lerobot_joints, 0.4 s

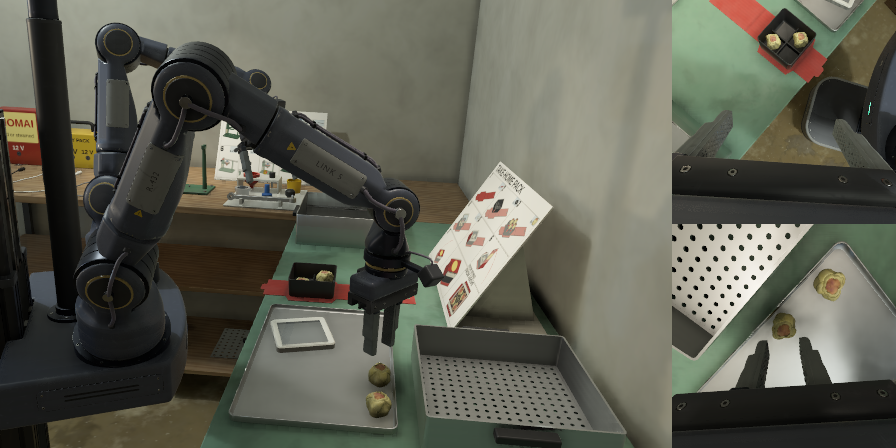R joints 13 20 -7 95 -19 60 55, 436 -388 75, 0 0 -100, -91 -41 0, 33. L joints -25 4 -24 100 10 70 -81, 409 174 214, 10 -46 -88, -98 -21 0, 110. Torso joints 473. Base. Camera 79 -1072 507, 35 89 -30, 93 -36 5
{"right_j1.pos": 13.4, "right_j2.pos": 19.6, "right_j3.pos": -7.2, "right_j4.pos": 94.7, "right_j5.pos": -18.9, "right_j6.pos": 60.4, "right_j7.pos": 54.7, "right_grip.pos": 30, "left_j1.pos": -24.8, "left_j2.pos": 4.5, "left_j3.pos": -24.0, "left_j4.pos": 100.4, "left_j5.pos": 9.9, "left_j6.pos": 70.0, "left_j7.pos": -81.1, "left_grip.pos": 100, "t1.pos": 472.8, "forward.pos": 0.0, "left.pos": 0.0, "turn_left.pos": 0.0}

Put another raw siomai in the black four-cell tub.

{"right_j1.pos": 13.1, "right_j2.pos": 19.8, "right_j3.pos": -7.5, "right_j4.pos": 95.9, "right_j5.pos": -19.5, "right_j6.pos": 58.5, "right_j7.pos": 55.9, "right_grip.pos": 33, "left_j1.pos": -24.8, "left_j2.pos": 4.5, "left_j3.pos": -24.0, "left_j4.pos": 100.4, "left_j5.pos": 9.9, "left_j6.pos": 70.0, "left_j7.pos": -81.1, "left_grip.pos": 100, "t1.pos": 472.7, "forward.pos": 0.0, "left.pos": 0.0, "turn_left.pos": 0.0}
